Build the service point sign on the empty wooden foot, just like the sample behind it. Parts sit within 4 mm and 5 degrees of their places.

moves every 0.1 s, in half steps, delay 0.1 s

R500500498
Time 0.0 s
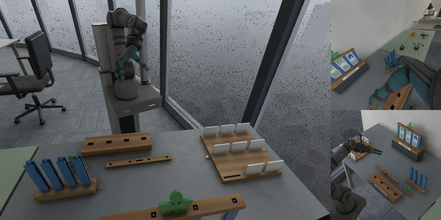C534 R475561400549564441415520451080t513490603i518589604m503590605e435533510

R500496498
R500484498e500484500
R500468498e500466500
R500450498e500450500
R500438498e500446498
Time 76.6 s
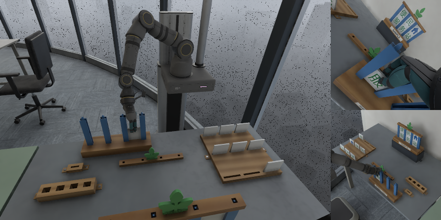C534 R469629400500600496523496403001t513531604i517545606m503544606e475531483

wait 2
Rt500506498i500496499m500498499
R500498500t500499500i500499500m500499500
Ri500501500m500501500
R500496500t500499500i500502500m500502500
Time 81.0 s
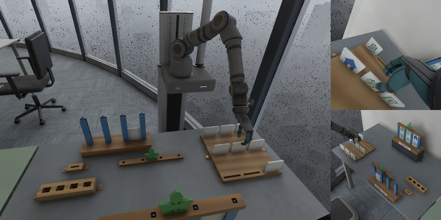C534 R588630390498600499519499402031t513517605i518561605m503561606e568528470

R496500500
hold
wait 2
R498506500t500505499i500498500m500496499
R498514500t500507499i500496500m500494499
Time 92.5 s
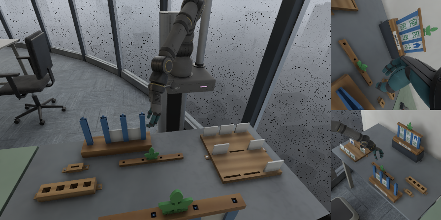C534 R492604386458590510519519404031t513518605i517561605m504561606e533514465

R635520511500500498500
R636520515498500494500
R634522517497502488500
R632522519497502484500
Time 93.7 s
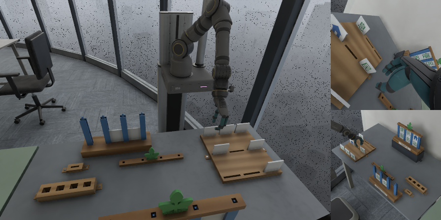C534 R562616397481598504520508402031t513518605i517561605m504561606e561516479

R622526546494502480500
R619528552495502482500
R615528559497502486500
R608530569497500490500
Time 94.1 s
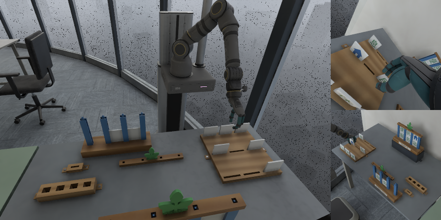C534 R583620405492600501519502402031t513518605i517561605m504561606e568518485

R589532577497500492500
R569532581
R539528563
R519524541
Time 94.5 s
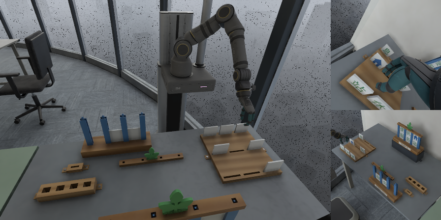C534 R600626418497600499519499402031t513518605i517561605m504561606e578524497

R503518518
R500512506
hold
hold
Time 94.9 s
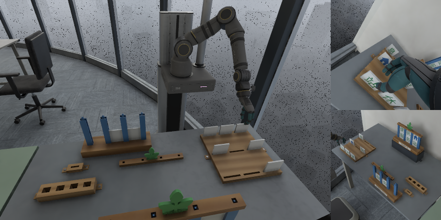C534 R603630424498600499519499402031t513518605i517561605m504561606e580526501

R498500498
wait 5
R496500498
hold
hold
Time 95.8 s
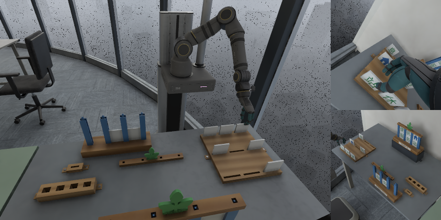C534 R603630423498600499519499402031t513518605i517561605m504561606e580526501

hold
R498504500t500503500i500498500m500496500
R498512498t500506500i500495500m500494500
R498524498
R498532496t500505500i500495500m500494500
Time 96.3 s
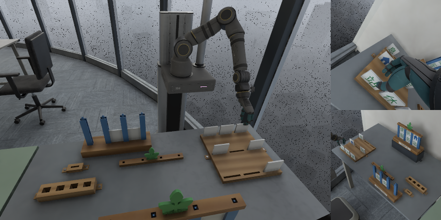C534 R603631423498600499519499402024t513521605i517558605m504557606e580527500

R498532498502500498500t500504500i500495500m500494500
R498522498t500504500i500495500m500494500
R498512498t500504500i500495500m500494499
R498504500500500500500t500505500i500495500m500494499
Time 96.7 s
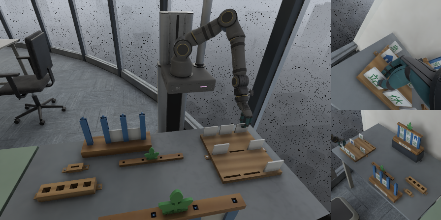C534 R603636423498600500519500402013t513526605i517553605m504550606e580528496

Rt500505500i500495500m500494500
Rt500505500i500495500m500495500
Rt500502500i500495500m500499500
Rt500500499i500494500m500501500
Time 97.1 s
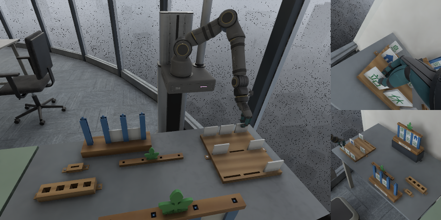C534 R603637423498600499519500402004t513530605i517547606m504545606e581529496

Rt500504499i500498499m500498499
Rt500509497i500497498m500496498
Rt501513496i500494497m500495498
R500498498t501514496i500494496m500495498
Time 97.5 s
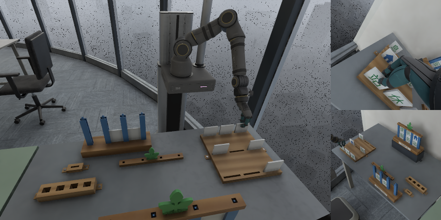C534 R603637423498600499519500402002t513530605i518545606m504545606e581529496

R500490498
R498480496t501512496i499493497
R491466485
R481454467m500494497
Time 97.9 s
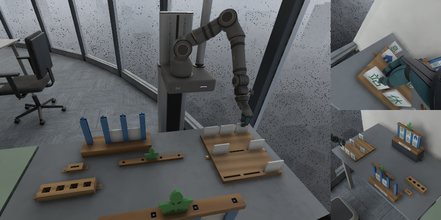C534 R603635423498600499519500402001t513532605i518546605m503546606e580528496

R459450443500500502500
R436452425
R411456421499500506500
R394458427499500508500
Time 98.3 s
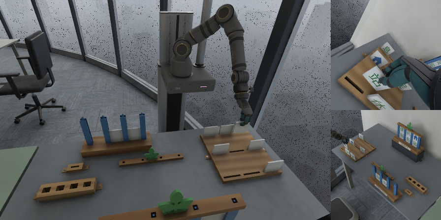C534 R595627413497600500519500402001t513532605i518546605m503545606e576523492

R384458437497500510500
R379458446497500510500
R376460452497500512500
R374462456499500512500
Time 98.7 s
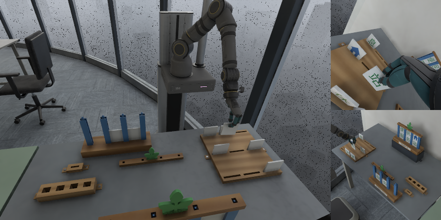C534 R576620402491600498519499402001t513532605i518546605m503545606e564516482

R372464460499500512500
R370464463497500512500
R371464467497500512500
R369464469497502512500
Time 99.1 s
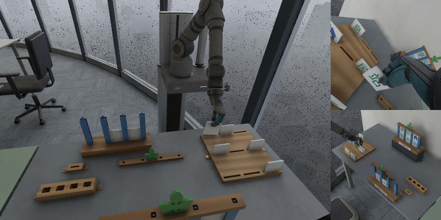C534 R553613395484599496519499402001t513532605i518546605m503545606e552511477

R369464471499502510500
R367464471
R367464473500500504500
R365464475
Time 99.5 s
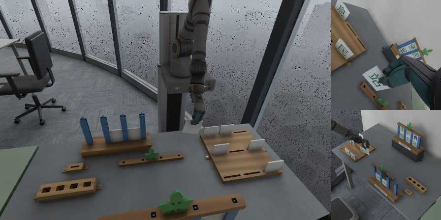C534 R531607390479598496519500402001t513532605i518546605m503545606e539508475

R364466477e410498499
R364466479500500498500e412502501
R362466481500500494500e418508501
R362466483499500492500e422512500
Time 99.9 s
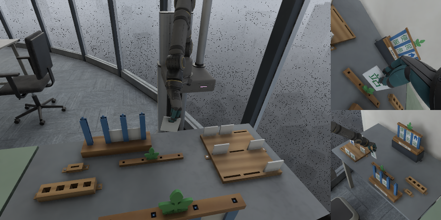C534 R508601386479598496519500402001t513532605i518546605m503545606e522507474

R360468485501500490500e426518498
R360468487501502490500t500511497
R361470491503502488500
R361470493501502488500
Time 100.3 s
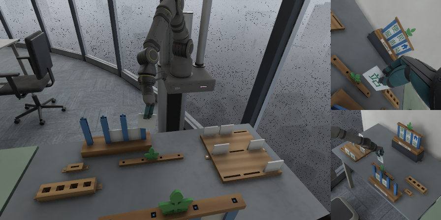C534 R484596383485599497519500402001t513532605i517546605m503545606e509510474

R363470497501500488500
R361470499501500488500
R362472505501500488500
R362476511501500490500
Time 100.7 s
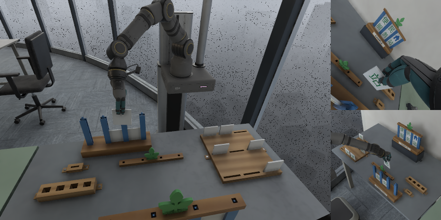C534 R460590383492600498518499402001t513532605i517546605m503545606e498517471

R365478523501500492500
R372482535501500494500
R393490545
R418498549
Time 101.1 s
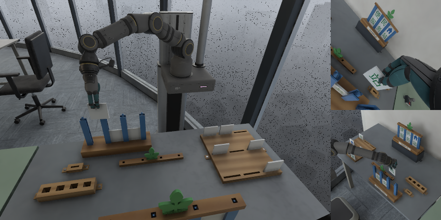C534 R437587387498600499519500402001t513532605i517546605m503545606e486529468

R453504538
R478508522
hold
R500506500
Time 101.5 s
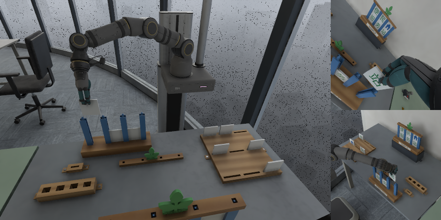C534 R429588393498600499519499402001t513532605i517546605m503545606e480534470

hold
hold
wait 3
R502498500
R504498500
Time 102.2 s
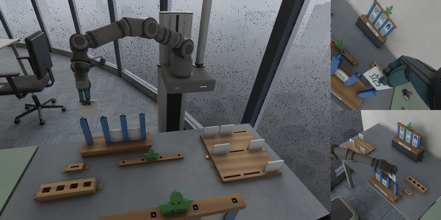C534 R429588393498600499518499402001t513532605i517546605m503545606e480534470

hold
hold
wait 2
R500500500502498500500
R500502500502496500500
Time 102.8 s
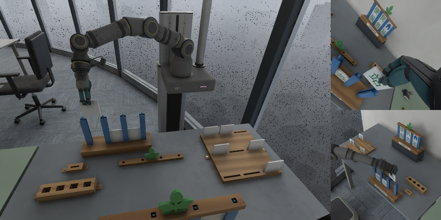C534 R429588393498600499518499402001t513532605i517546605m503545606e481534470

R500504500504492500500
R500506500504488502500
R502510500504488502500
R500516500502492502500
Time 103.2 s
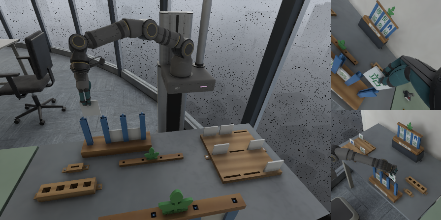C534 R429589393498600501522501403001t513532605i517546605m503545606e480537469

R500520500t499511496
R500524500
R500524498
R502520498
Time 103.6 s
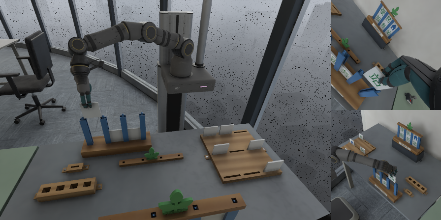C534 R429592393497600502526502403001t512532605i517546605m503545606e479539469

R502514498
R502506500
hold
hold
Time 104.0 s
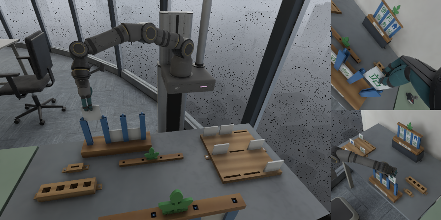C534 R429595393497600502526502403001t512531605i517546605m503545606e479539469

hold
R500506500
R500516500
R500536500500502500500
R500554500
